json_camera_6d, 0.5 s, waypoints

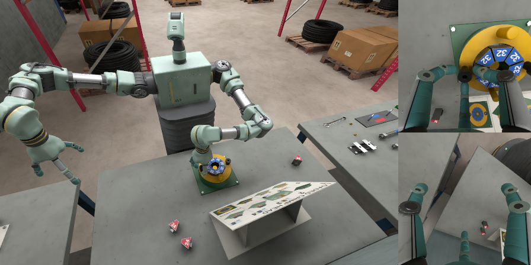R -479 125 638, 0 68 73, 95 -22 20, 142, tips 0 -82 147, 71 41 147, -71 41 147. L 14 172 870, 0 68 73, 73 -50 47, 36, tips 0 26 146, 23 -13 146, -22 -13 146. Base. Camera 1702, 0 -69 -73
{"right": {"position": [-0.479, 0.125, 0.638], "rotation": [-0.300, -0.694, 0.654, 0.954, -0.221, 0.203], "gripper": 0.142, "thumb": [0.000, -0.082, 0.147], "index": [0.071, 0.041, 0.147], "middle": [-0.071, 0.041, 0.147]}, "left": {"position": [0.014, 0.172, 0.870], "rotation": [-0.687, -0.531, 0.496, 0.727, -0.503, 0.468], "gripper": 0.036, "thumb": [0.000, 0.026, 0.146], "index": [0.023, -0.013, 0.146], "middle": [-0.022, -0.013, 0.146]}, "base": [0.000, 0.000, 0.000]}

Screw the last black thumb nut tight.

{"right": {"position": [-0.479, 0.125, 0.638], "rotation": [-0.300, -0.694, 0.655, 0.954, -0.220, 0.203], "gripper": 0.142, "thumb": [0.000, -0.082, 0.147], "index": [0.071, 0.041, 0.147], "middle": [-0.071, 0.041, 0.147]}, "left": {"position": [0.014, 0.171, 0.870], "rotation": [-0.686, -0.532, 0.497, 0.728, -0.502, 0.467], "gripper": 0.022, "thumb": [0.000, 0.021, 0.146], "index": [0.015, -0.009, 0.146], "middle": [-0.016, -0.009, 0.146]}, "base": [0.000, 0.000, 0.000]}
